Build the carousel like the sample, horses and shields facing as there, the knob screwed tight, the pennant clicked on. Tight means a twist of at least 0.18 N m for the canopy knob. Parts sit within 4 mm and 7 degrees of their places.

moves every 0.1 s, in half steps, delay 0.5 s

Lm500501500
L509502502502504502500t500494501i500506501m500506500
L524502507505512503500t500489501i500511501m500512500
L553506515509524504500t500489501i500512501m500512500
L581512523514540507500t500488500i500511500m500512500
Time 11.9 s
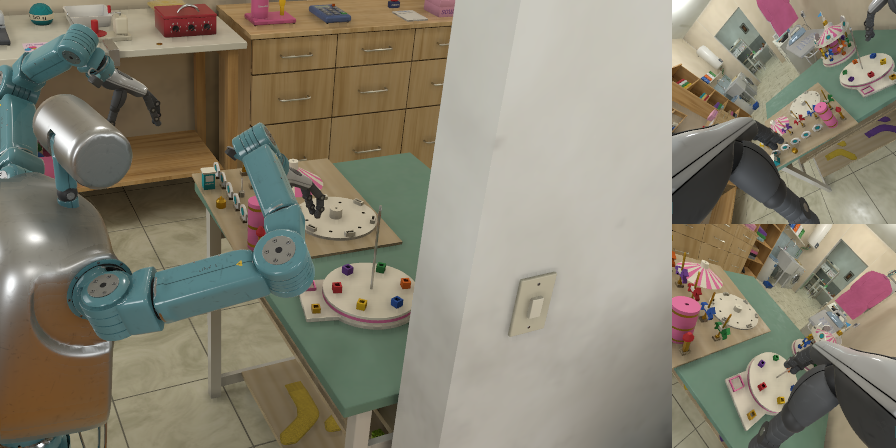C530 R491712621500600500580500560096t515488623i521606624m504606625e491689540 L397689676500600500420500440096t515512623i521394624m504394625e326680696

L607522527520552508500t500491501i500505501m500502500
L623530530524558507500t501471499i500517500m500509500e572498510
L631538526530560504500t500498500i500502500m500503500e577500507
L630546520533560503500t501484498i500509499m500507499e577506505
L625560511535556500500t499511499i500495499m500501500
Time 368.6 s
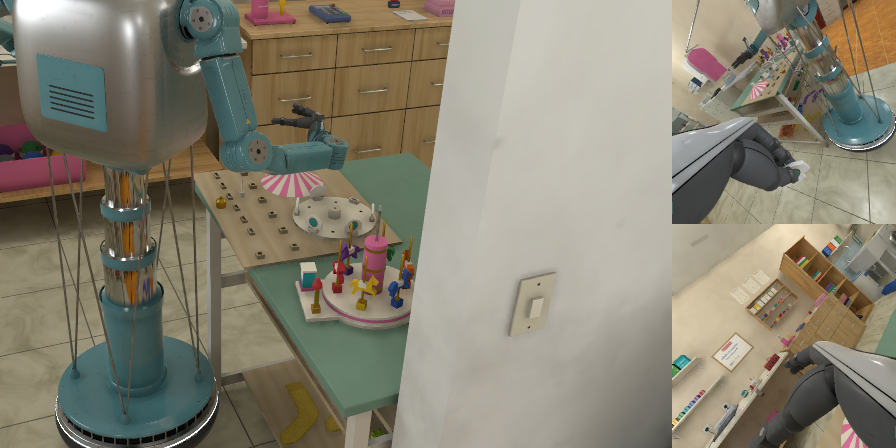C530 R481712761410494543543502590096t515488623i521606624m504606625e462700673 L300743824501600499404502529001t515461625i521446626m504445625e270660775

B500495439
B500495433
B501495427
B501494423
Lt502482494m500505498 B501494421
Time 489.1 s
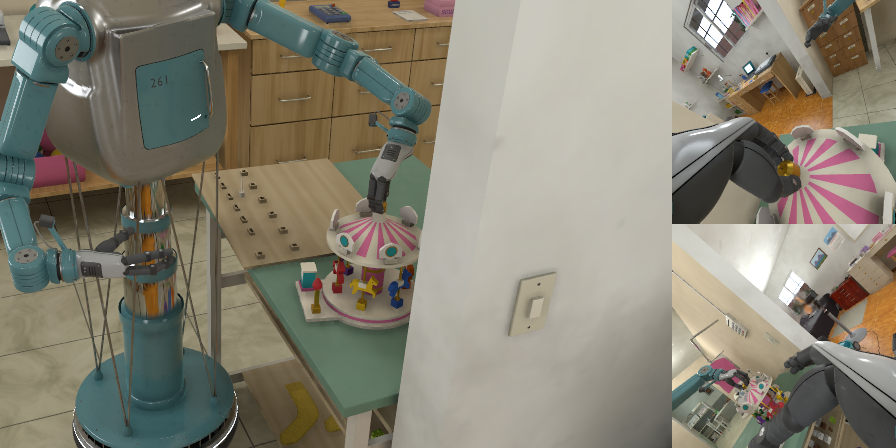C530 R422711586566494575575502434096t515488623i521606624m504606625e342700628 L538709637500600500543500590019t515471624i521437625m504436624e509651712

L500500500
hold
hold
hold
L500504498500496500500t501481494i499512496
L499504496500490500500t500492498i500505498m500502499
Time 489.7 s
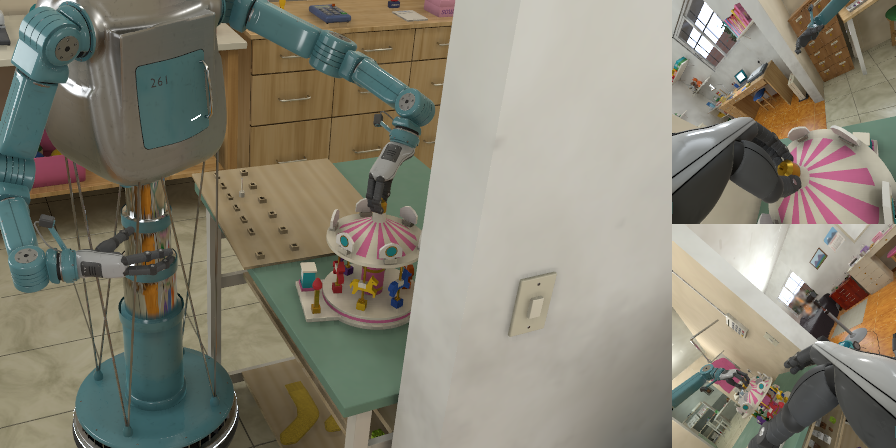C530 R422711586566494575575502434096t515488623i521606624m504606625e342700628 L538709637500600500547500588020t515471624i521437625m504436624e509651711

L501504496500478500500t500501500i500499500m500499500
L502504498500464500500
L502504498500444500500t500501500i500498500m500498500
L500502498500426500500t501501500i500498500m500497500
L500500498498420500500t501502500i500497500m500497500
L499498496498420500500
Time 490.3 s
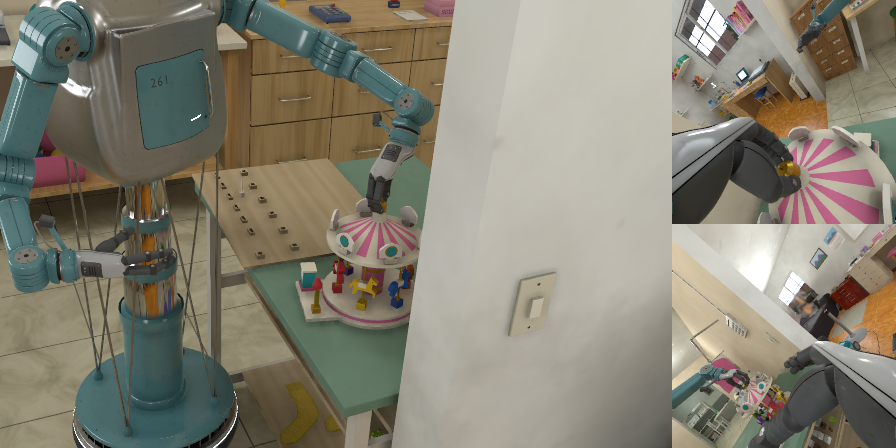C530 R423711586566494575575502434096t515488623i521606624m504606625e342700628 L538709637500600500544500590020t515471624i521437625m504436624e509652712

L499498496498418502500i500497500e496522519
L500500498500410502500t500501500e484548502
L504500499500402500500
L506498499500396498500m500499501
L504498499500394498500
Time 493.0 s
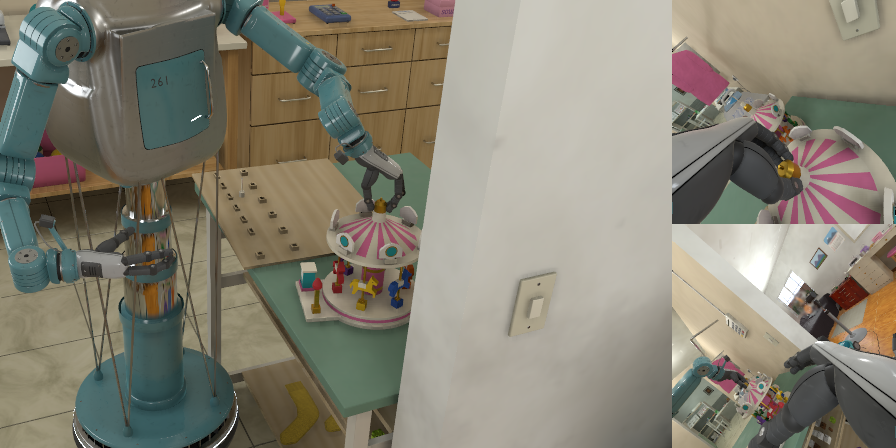C530 R423711586566494575575502434096t515488623i521606624m504606625e342700628 L539709636500600500400500491024t515474624i522436625m504436626e503662707

Lt502478493i499513496m501508497
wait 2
L502506500500506500500
L502506500500520500500
L500506500500534500500
L500506500500540500500
L500506500500540502500
L500504498500540502500
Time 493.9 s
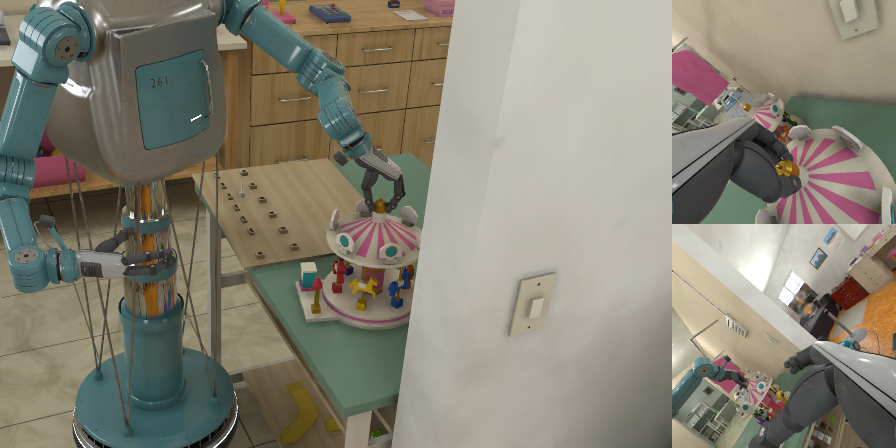C530 R422711586566494575575502434096t515488623i521606624m504606625e342700628 L539710636500600500400500491020t515471624i521437625m504436625e503662707

L500504498500538500500t496478492
L500506500500528500500
L500506502500520500500
L500506502502516500500
L502506502502514500500t494480493
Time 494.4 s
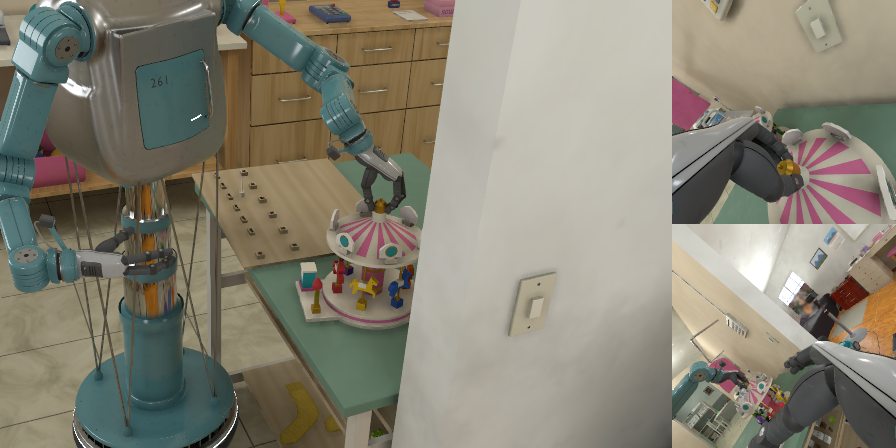C530 R423711586566494575575502434096t515488623i521606624m504606625e342700628 L539710636500600500401500517019t519471624i520437625m504438625e505663714

L502500500500494500500
hold
Lt492480493i500512496
hold
hold
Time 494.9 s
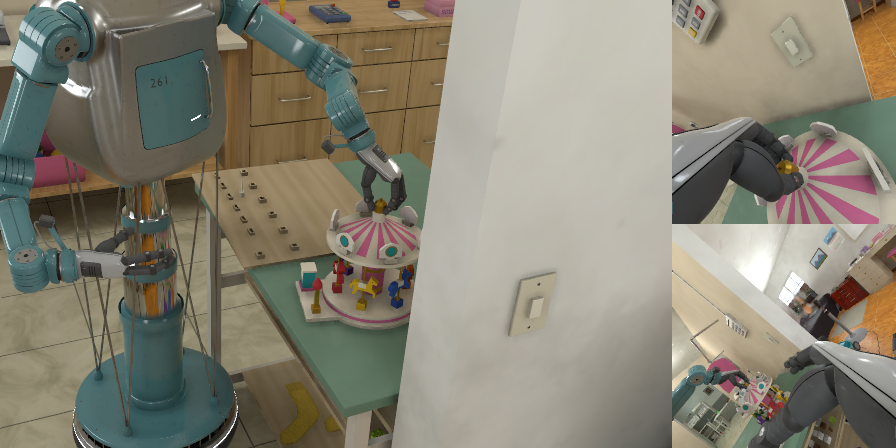C530 R422711586566494575575502434096t515488623i521606624m504606625e342700628 L539710636500600500408500539017t520469624i520438625m504437625e507663719

L502502502500506500500
L502504502500512500500
L502504502500516500500t492480493i500511496m501508497
L502506502500518500500
L502506502500514500500
Lt492481493i499507497m501510496
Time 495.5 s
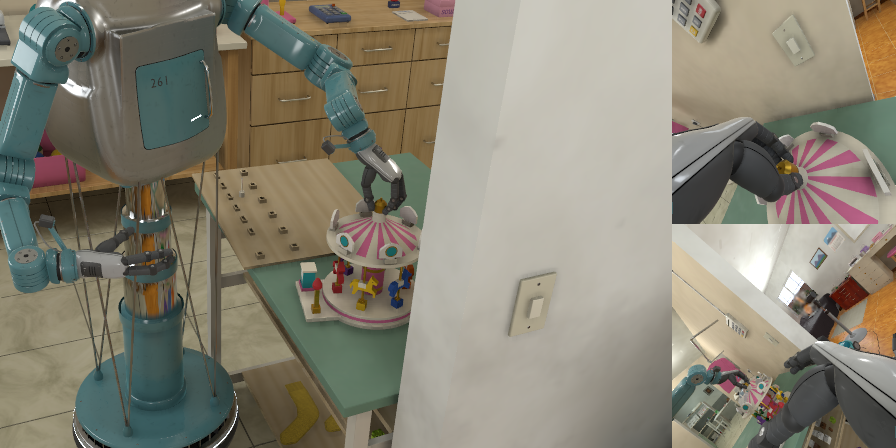C530 R422711586566494575575502434096t515488623i521606624m504606625e342700628 L538710636500600500407500536017t519469624i521438625m504436625e507663718

L506504507
hold
hold
L506504507500504500500
L506506507500516500500
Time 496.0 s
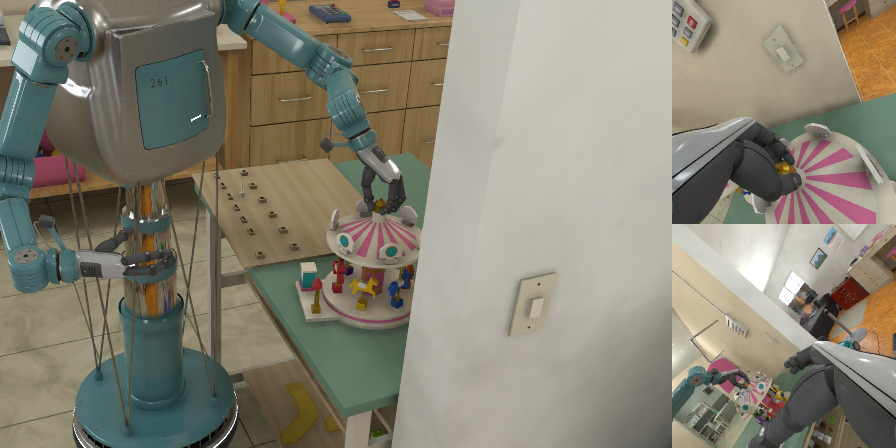C530 R422712586566494575575502434096t515488623i521606624m504606625e342700628 L538710635500600499411500546015t517469624i522443623m504435625e507663720

L506506507502530500500
L506506507502538500500
L506506507502540500500
L508506506500530500500t492483493i500504499m501512495
L510506508500520500500
L510504508500514500500t491485494i500500501
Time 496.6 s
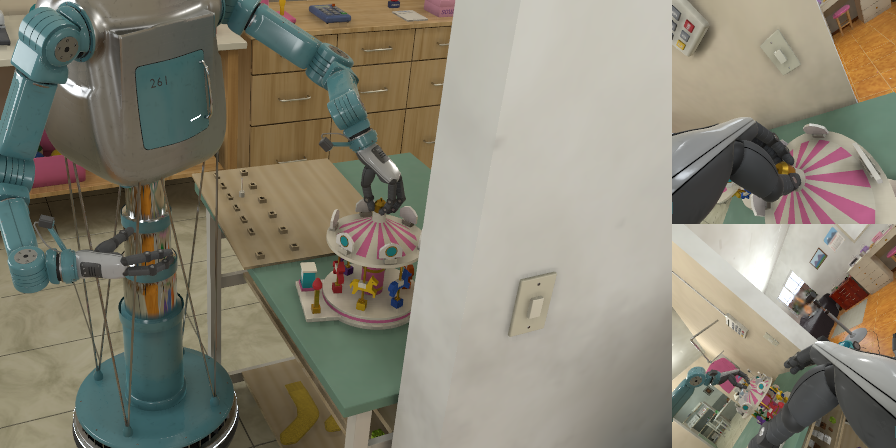C530 R422712586566494575575502434096t515488623i521606624m504606625e342700628 L538710635500600499414500551015t517468623i521442623m504435625e508663721

L510504506502514500500
L512506506502514498500
L512506508502514498500t492486495i499504498m500511496
L512504508500524500500m500510496
L512506508502534500500t500482494i499505498m500510497
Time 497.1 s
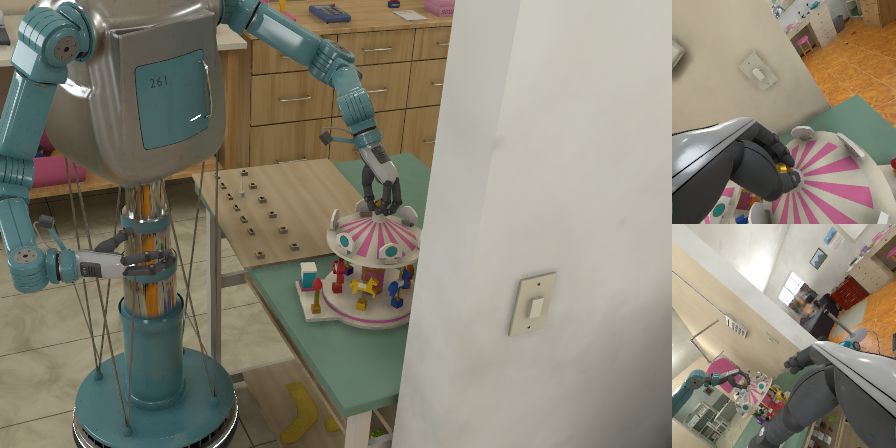C530 R422711586566494575575502434096t515488623i521606624m504606625e342700628 L537711635499600499431500573010t518465623i521445622m505435625e509662725

L512506508502538500500
L512506508500540500500i500504499m500510497
L512504508500540500500i500505498m500510497
L512504508500536498500
L512504506500524498500t495487495i500506498m501510497
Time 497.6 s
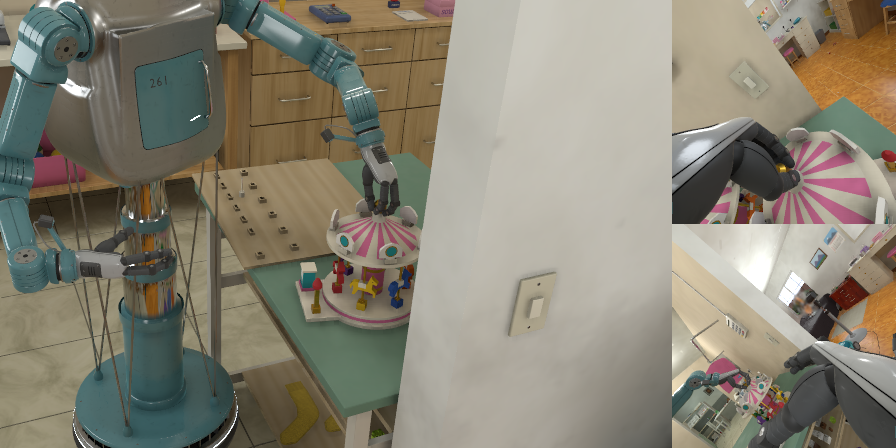C530 R422711586566494575575502434096t515488623i521606624m504606625e342700628 L536711635499600499445500584008t518465623i521447622m504436625e510661727

L512504506
Lt494487495m501509497
Li499507498m501509497
Lt494487495m501509497
Li499508497m500510497
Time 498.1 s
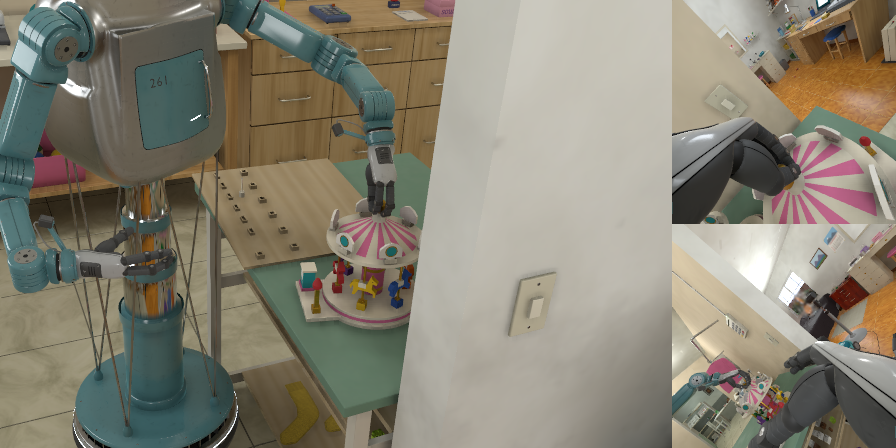C530 R422711586566494575575502434096t515488623i521606624m504606625e342700628 L537711635499600500473500596000t523458621i521447622m503439625e510660727

Lt494486495
L510504508502496500500t494489496i500506498m500508497
L513500511502492500500t493501499i500497500m501500498
L515498513502484500500t492514502i500487502m501492499
L517496513502472498500t491519503i500485502m500490500
L517496513503454497500t490522503m500490500
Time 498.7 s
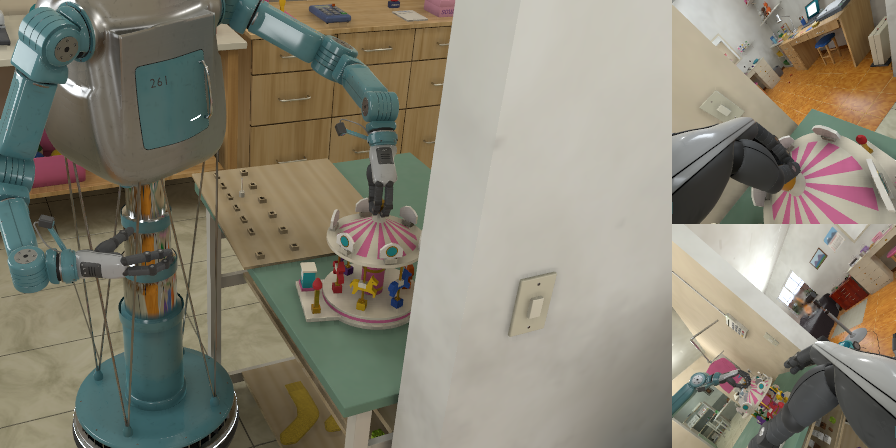C530 R422712586566494575575502434096t515488623i521606624m504606625e342700628 L537711635499600499478501598000t524457622i521447623m504441626e510659727

L517496513504434499500t488520502m500495501
L509494504500420500500t489512500i500498500m500499500
L502496500500412500500t498501500
L502496500500418498500t502496500
L502498500500430498500t504494500
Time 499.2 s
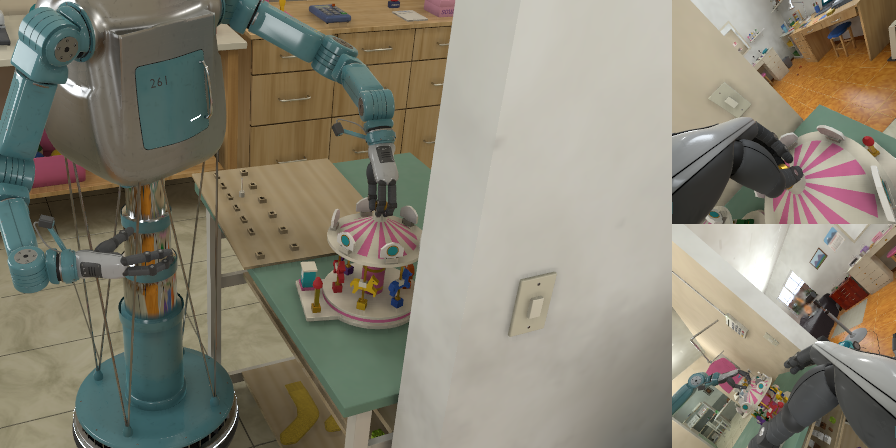C530 R422711586566494575575502434096t515488623i521606624m504606625e342700628 L538710636500600501459499591026t520473624i521433625m504431625e510660728

L502498500500452498500
L500500500500476500500t501498500
hold
Lt501498500
Lt501498500
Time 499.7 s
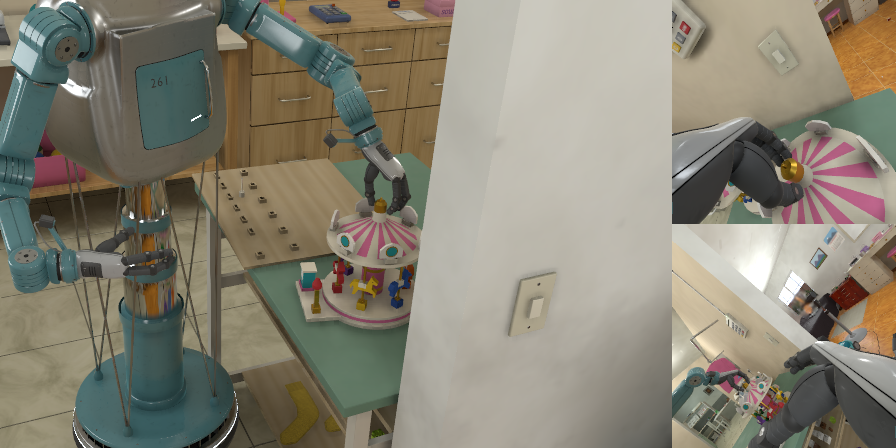C530 R423711586566494575575502434096t515488623i521606624m504606625e342700628 L540709637499600500410499543033t514478624i521431625m504430625e508663721

Lt501498500
Lt501498500
Lt501497500
hold
Lt501497499
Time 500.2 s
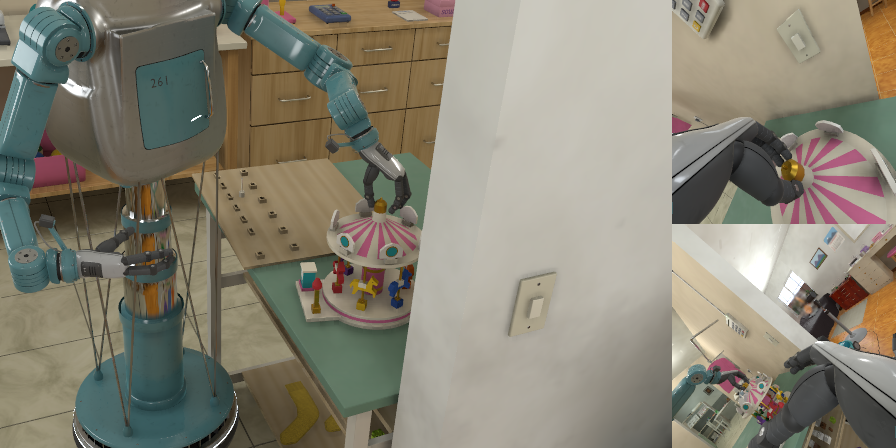C530 R423711586566494575575502434096t515488623i521606624m504606625e342700628 L540710637499600500406499534032t515477625i521431625m504430625e507663718

hold
hold
hold
hold
Lt500499500i500503500m500503500
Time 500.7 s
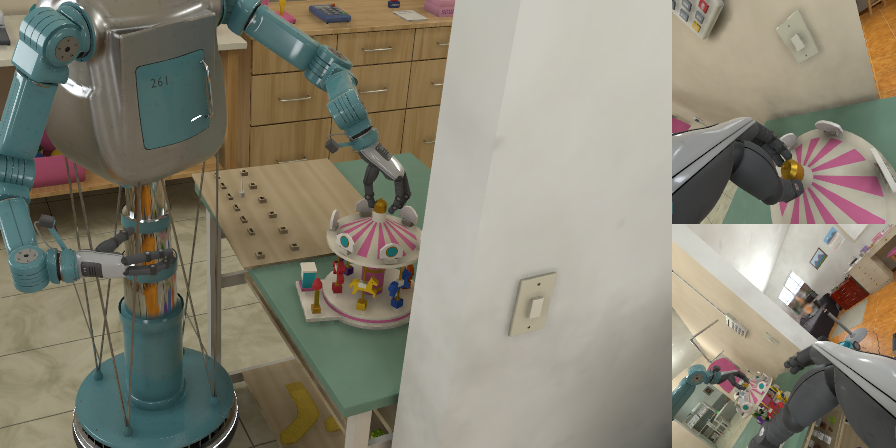C530 R423711586566494575575502434096t515488623i521606624m504606625e342700628 L540709637499600500406499534031t515476625i521431625m504430625e507663718

L497496495t500500501i500505500m500505500
L494494493500500498500t500500501i500505500m500505500
L494496493t500499500i500505500m500505500
Lt500500499i500505500m500505500
Li500505500m500505500
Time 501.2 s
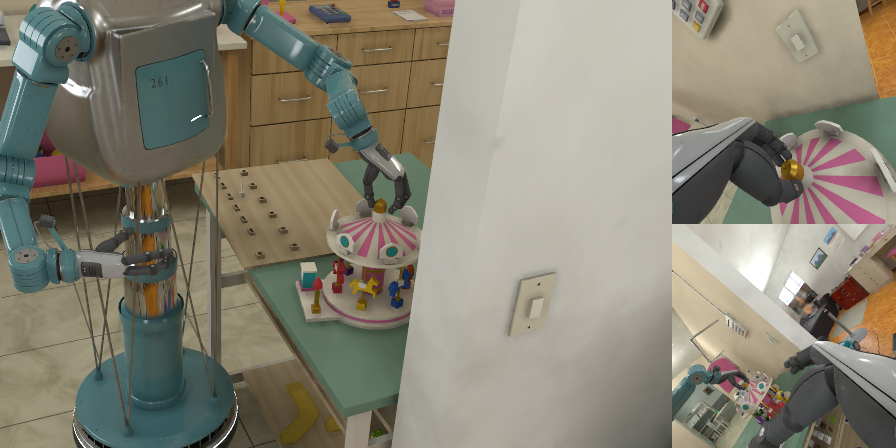C530 R423711586566494575575502434096t515488623i521606624m504606625e342700628 L540710637499600500406499534031t515476624i521431625m504431625e507663719

L498502500i500501500m500503500
L498504500t501489498i500506498m500502499
L498506500t502480495i499511495m500505497
L498508500t502475493i499515494m500507496
L498506502500502500500
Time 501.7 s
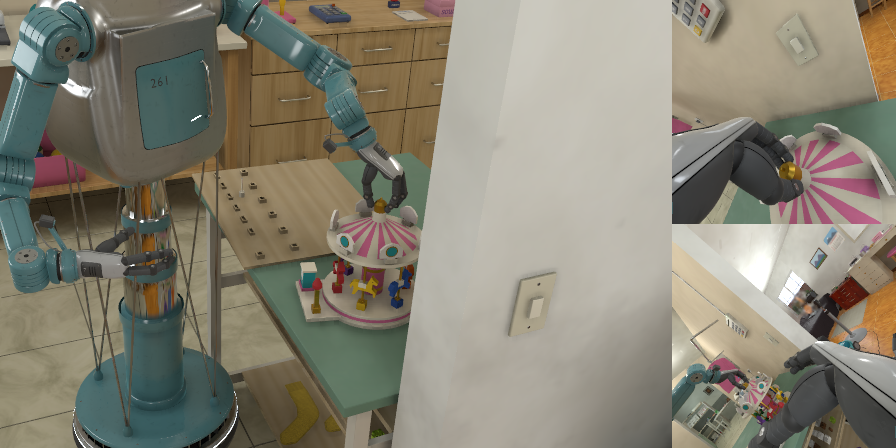C530 R423712586566494575575502434096t515488623i521606624m504606625e342700628 L539709636500600500406500534024t515477624i521438626m504438626e506663718

L500506502500512500500
L500506502502522502500m501508497
L500506502502526502500m501507497
L500506502500528500500
L498506500500528500500
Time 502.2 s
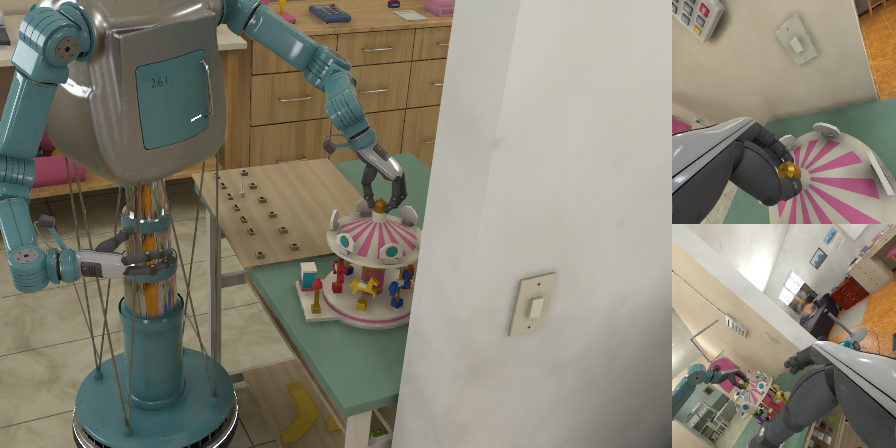C530 R422711586566494575575502434096t515488623i521606624m504606625e342700628 L539709636500600500406500534020t515473624i521439625m504438625e506663718

L498506500500530500500
L498504500500530500500t497478493i500516494m501506498
L498506500500526500500
L498506498500516502500
L498506500500508502500t493479493
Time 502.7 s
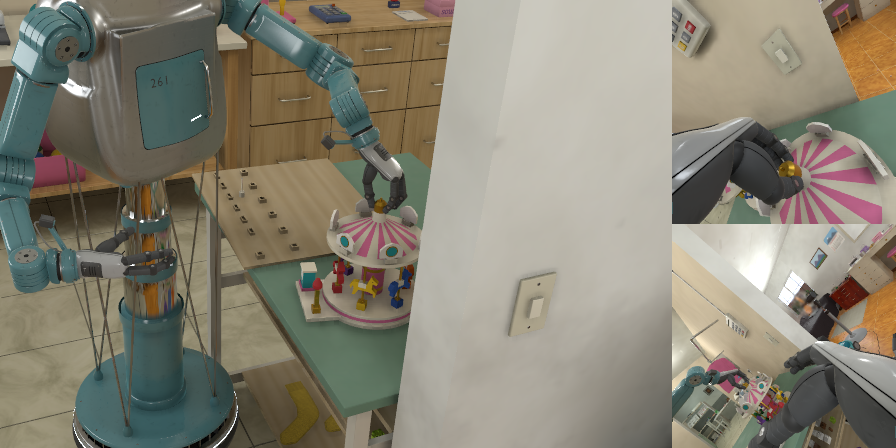C530 R423711586566494575575502434096t515488623i521606624m504606625e342700628 L539709636500600500416500554019t518473624i521439625m504439624e508663722

Li498513495m500508497
L503504503
hold
hold
L503506503500502500500
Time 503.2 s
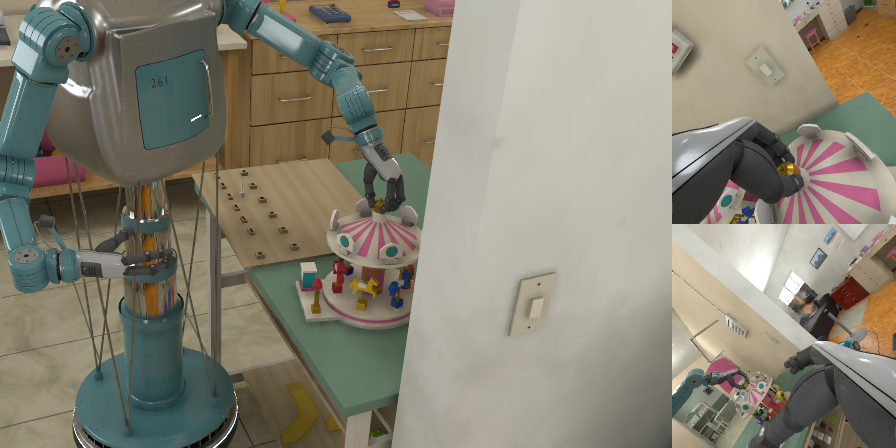C530 R422712586566494575575502434096t515488623i521606624m504606625e342700628 L539709636500600500426500567017t518472624i522441625m504438625e509662725

L503506503500512500500
L503506503502522500500
L503506503502528500500
L503506503500528500500t494480493
L505506503500520500500
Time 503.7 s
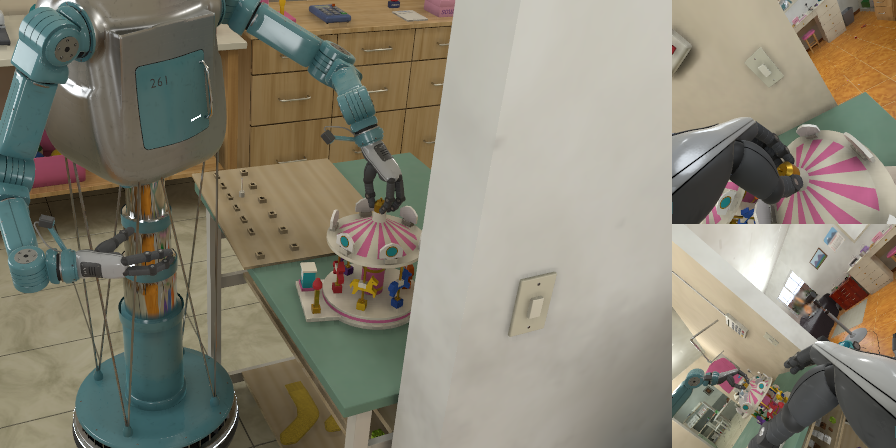C530 R422712586566494575575502434096t515488623i521606624m504606625e342700628 L538709636500600500427500568017t518472624i522441625m503438625e509662725

L505506503500514500500
L505506503500512500500t492481493m502509496
L502500502500496500500i499510497
L507500503
hold
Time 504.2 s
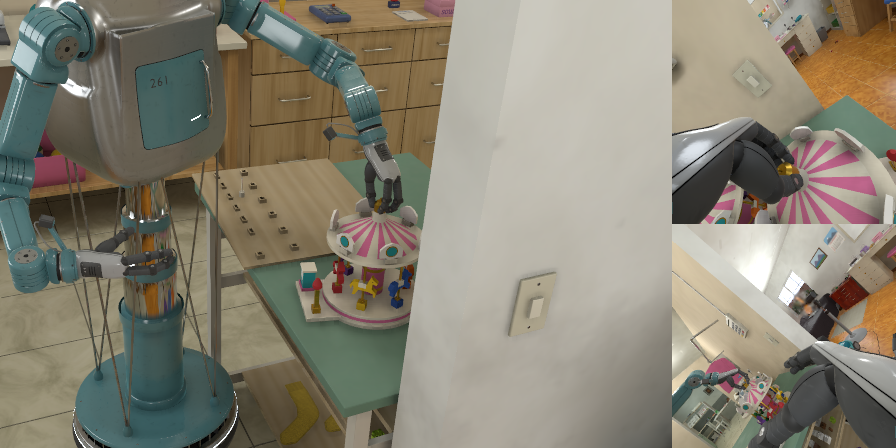C530 R422711586566494575575502434096t515488623i521606624m504606625e342700628 L538709635500600500441500581017t519471623i521441624m503438625e509661727

Lt495481494i499505498m500511495
hold
hold
L509504504502506500500
L509504504502512500500
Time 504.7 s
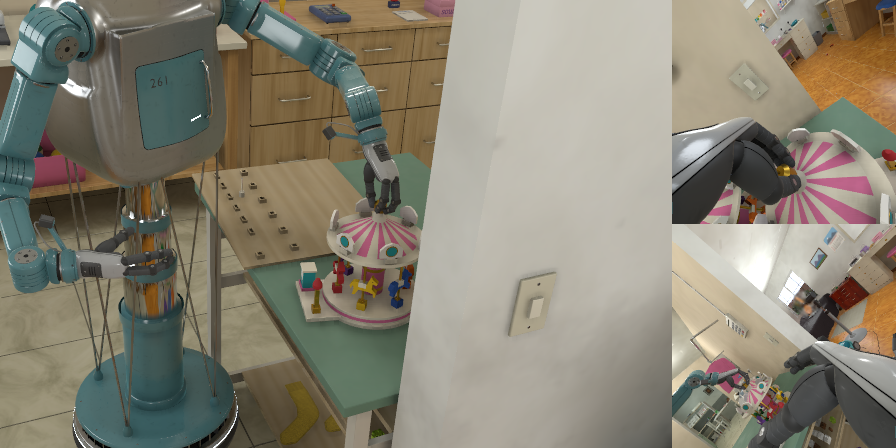C530 R422711586566494575575502434096t515488623i521606624m504606625e342700628 L537709635499600500442500581014t516470623i521445624m505437625e509662727

L509504504500516498500
L509506504500516498500
hold
hold
hold
L509506504500504500500
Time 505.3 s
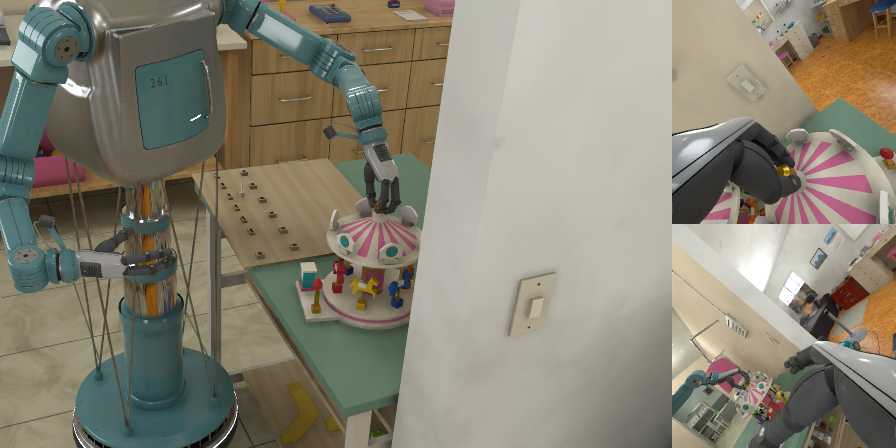C530 R422711586566494575575502434096t515488623i521606624m504606625e342700628 L537709635499600500446500584014t516470623i520445624m504437625e510661727

L509504504500510500500
L509504504500516500500t493481493
L509506504500518500500
L511506504500514498500
hold
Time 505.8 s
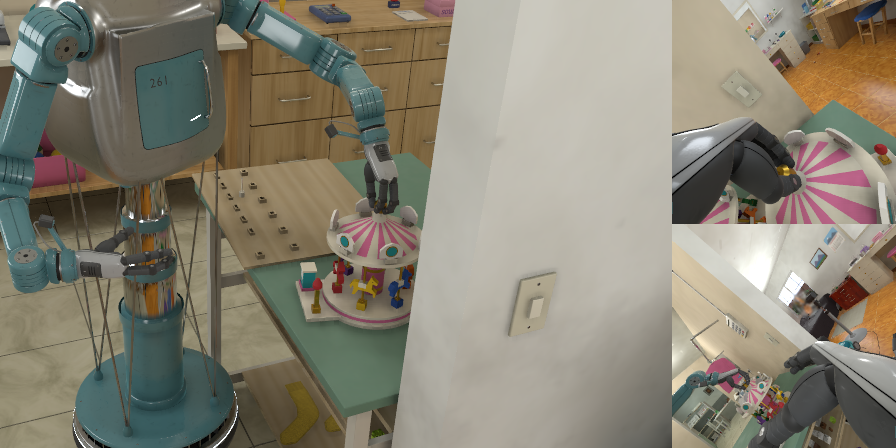C530 R422711586566494575575502434096t515488623i521606624m504606625e342700628 L537710635500600500452500588014t516470623i520445624m504437625e510661727

Li500503499m501511495
L513504505502500500500
hold
hold
Lt492482493i500501499
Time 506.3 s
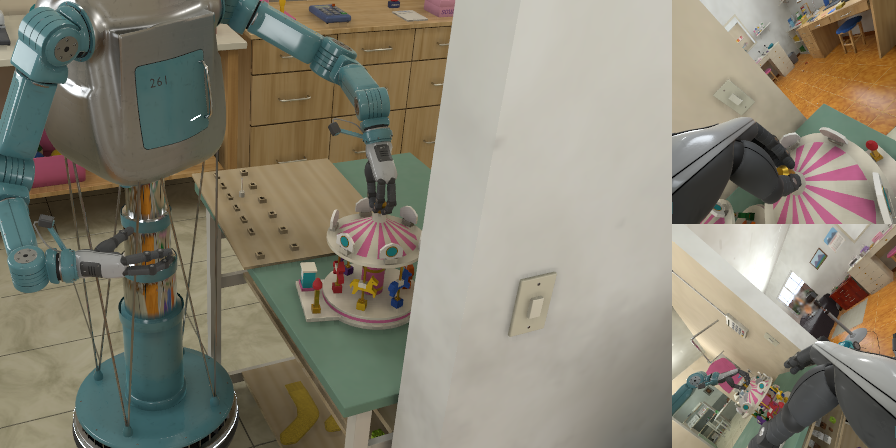C530 R422711586566494575575502434096t515488623i521606624m504606625e342700628 L536710635500600499463501593012t516469623i520447623m504438625e510661727

Lt494487496i500501500m500509497
L518504506500494498500t498496499i500501500m500503499
L520502508500488498500t500501500i500499500m500499500
L521502510502478498500t500501500
L521502510502464498500t499501500i500498500m500498500
L519502510502442498500t497501500i500499500m500497500
L519502510502424498500t496504500i499494500m500495500
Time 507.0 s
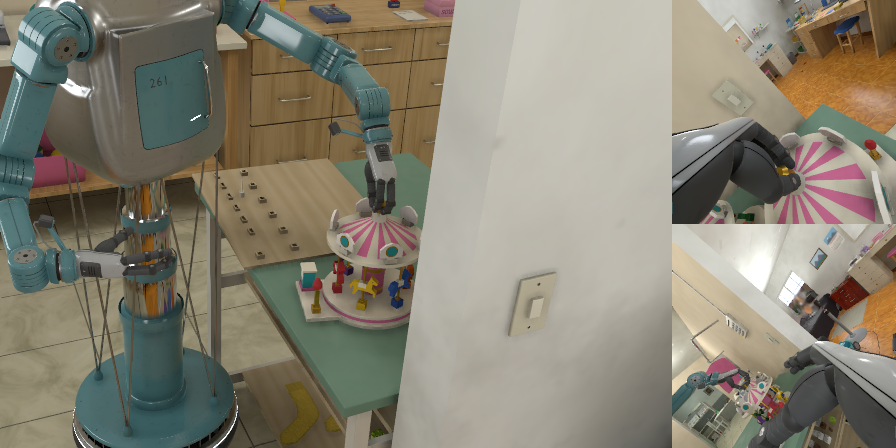C530 R422711586566494575575502434096t515488623i521606624m504606625e342700628 L536710635499600500463500593012t516469623i521447623m505437625e510661727

L516502509502414500500t495504500i499490500
L512500508500412500500t495503500i499489500
L507498503500422498500t495501500
L502498500502438498500i501497501e484500454
L502498500502464498500m500499500
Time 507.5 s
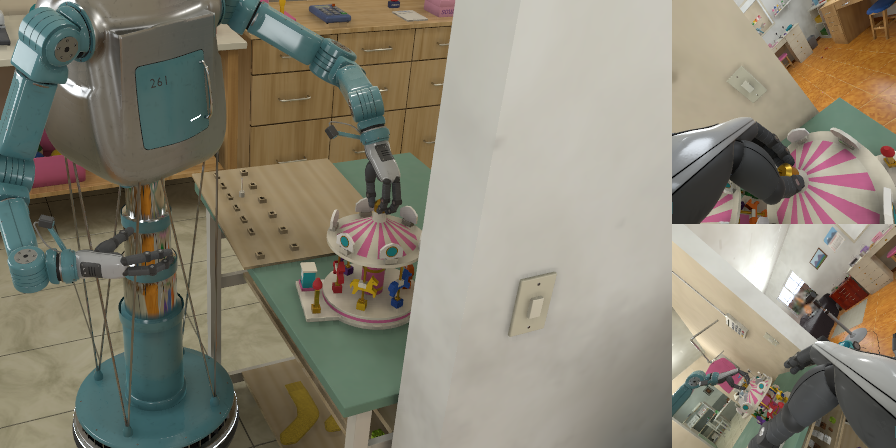C530 R422712586566494575575502434096t515488623i521606624m504606625e342700628 L539709636500600500435500576022t519474624i521440625m505434625e509663725

Lt500498500
Lt501498500i500501500
Lt502497500
Lt502496500
Lt502496500
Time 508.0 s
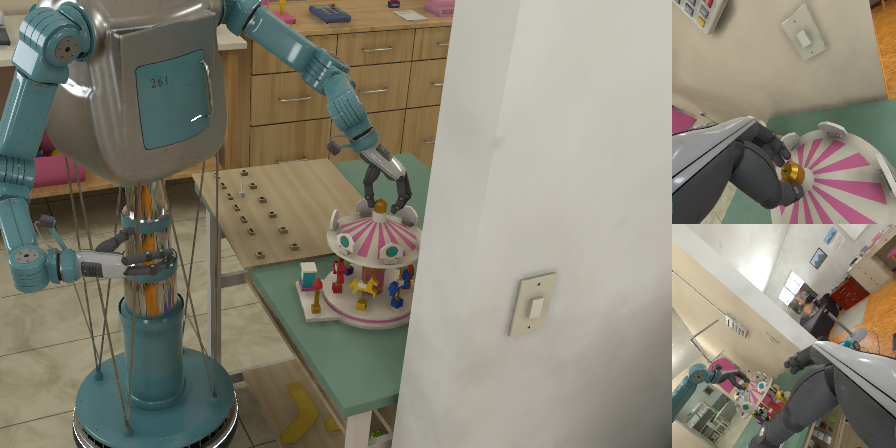C530 R423711586566494575575502434096t515488623i521606624m504606625e342700628 L541709637500600500403500524035t513480624i520429625m505431625e505665716

Lt502496500
Lt503495500
hold
L497500497t502497499i500505500m500505500
L491500496498500502500t501498499
L488500494i500505500
Li500505500m499505500
L498500498t500501500i500505500m499505500
Li500503500m500505500
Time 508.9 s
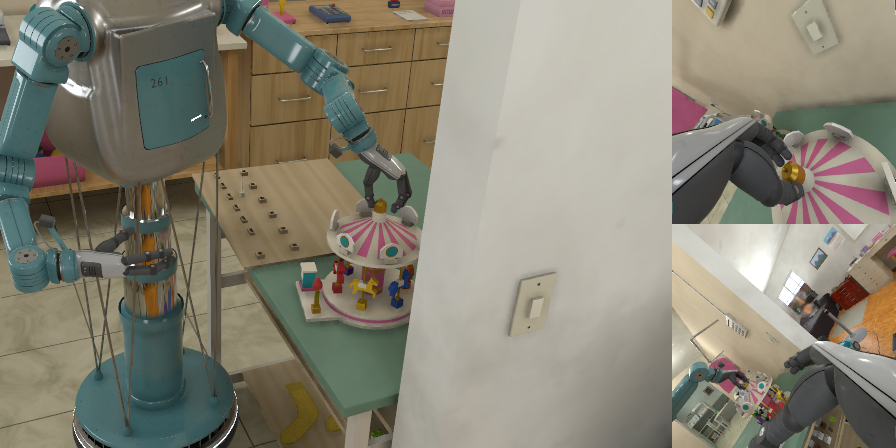C530 R422711586566494575575502434096t515488623i521606624m504606625e342700628 L541709637501600501402500519034t514479625i521430625m505430625e505664714

Lt501497500i500502499m500500499
Lt501489498i500506497m500502498
Lt502481496i499511496m500505497
Lt502479494i499514495m501507497
L500500500500506500500
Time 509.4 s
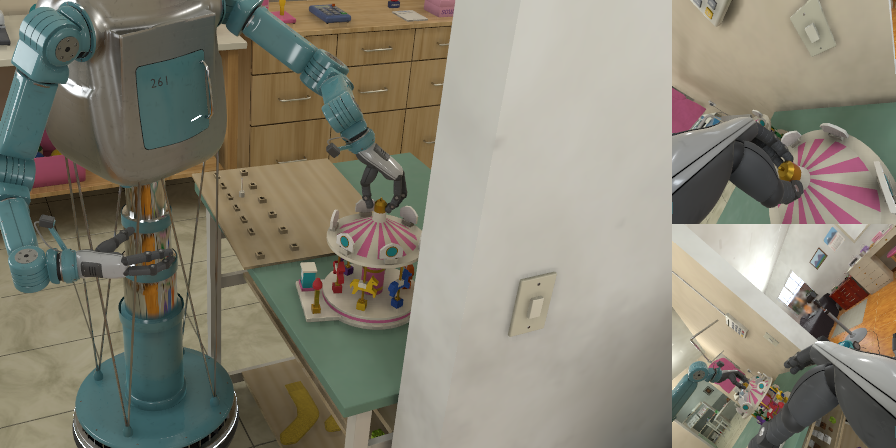C530 R423711586566494575575502434096t515488623i521606624m504606625e342700628 L539709636500600500402500519026t515477624i521437626m504437626e504664714

L500502500500516500500t501480494i499515495m501509497
L498504500500524500500
L498506500500528500500
L498508500500530500500
L498508500500530500500
L498506500500528500500
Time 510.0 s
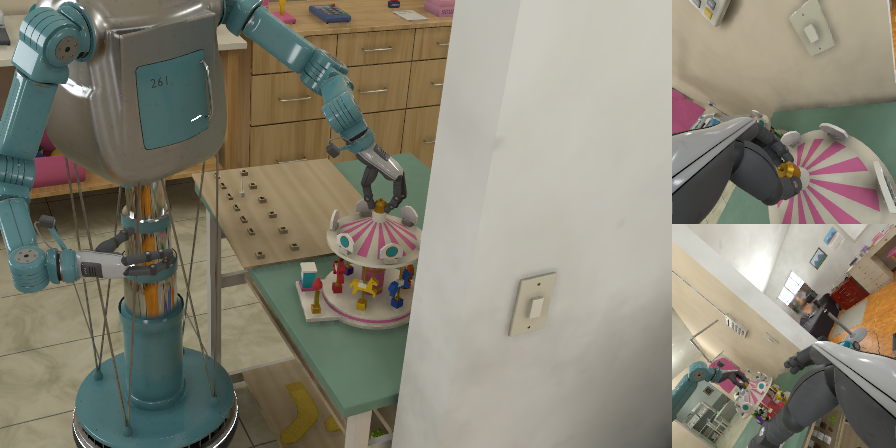C530 R423712586566494575575502434096t515488623i521606624m504606625e342700628 L539709636500600500402500520020t516473624i521439625m504437625e504664714

L498506500500528502500t496480494
L498504500500524502500
hold
L498506498
Lt494480494m500506498
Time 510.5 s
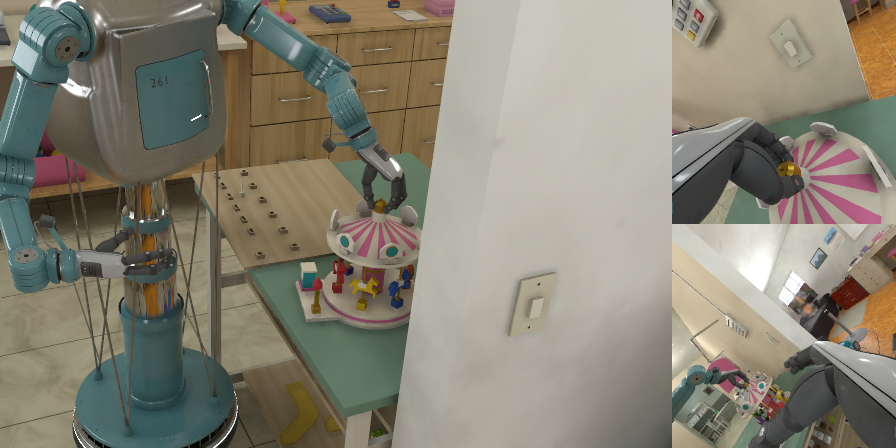C530 R422711586566494575575502434096t515488623i521606624m504606625e342700628 L539709636500600500409500542019t519473624i521439625m504439625e506665719

hold
Lt493480494
hold
L500500500500500500500
Lt492480493
hold
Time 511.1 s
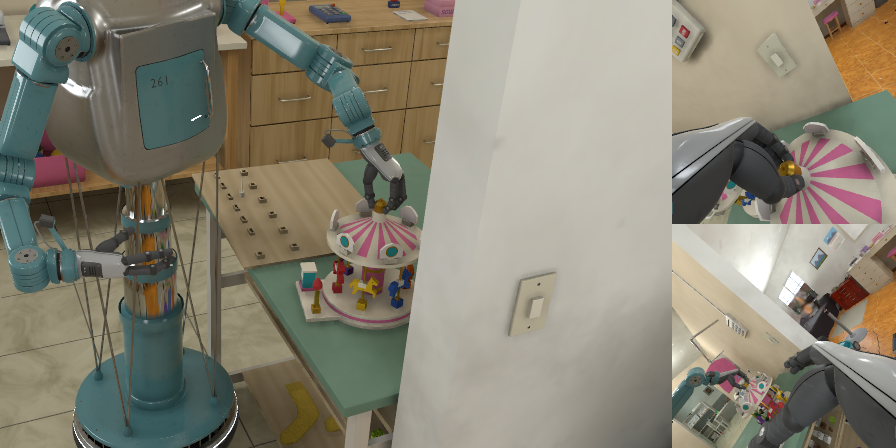C530 R423711586566494575575502434096t515488623i521606624m504606625e342700628 L539709636500600500416500555019t519472624i521439625m503440625e507664722

hold
Lt493483495i500513496m501505498
Lt497493498i500506498m501502499
Lt501500500i500499500m500499500
Lt500501500m500499500
Lt500501500i500498500m500498500
Lt499502500i500498500m500498500
Lt499504500i500495500m500495500
Lt498507500i500492500m500489500
Lt498505500m501491500
Lt498501500m501495500
Lt498499500
hold
Lt499499500
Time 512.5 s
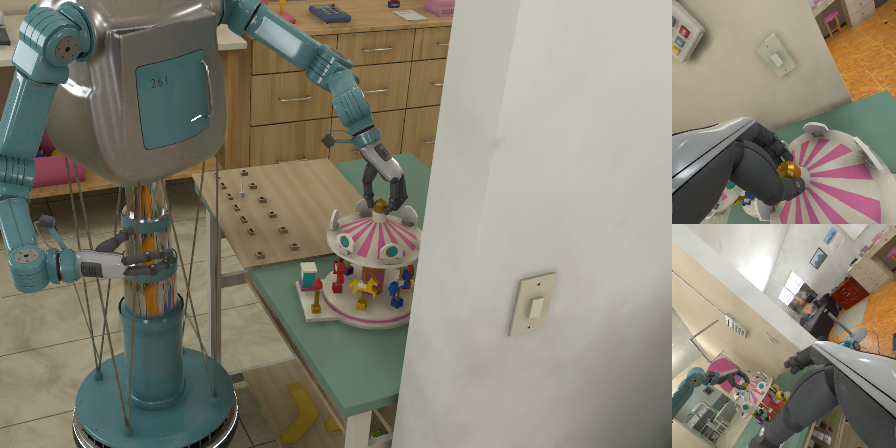C530 R423711586566494575575502434096t515488623i521606624m504606625e342700628 L539710636500600500416500555028t518477624i521434625m503435625e507664722

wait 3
Lt500499500i500501500
Lt500492499i500505499m500502499
Lt500499500i500501500m500501500
Lt500491499i500506499m500503500
Lt500502501i500498501m500500501
hold
Lt500503500
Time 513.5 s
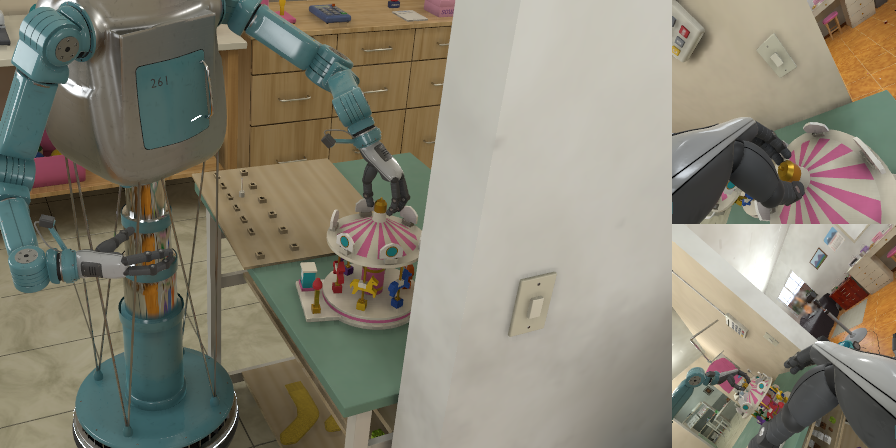C530 R423711586566494575575502434096t515488623i521606624m504606625e342700628 L539710636500600500416500555036t515478624i521429625m504428625e507664722

L498500500i500499500
L496500501500502500500
hold
hold
hold
hold
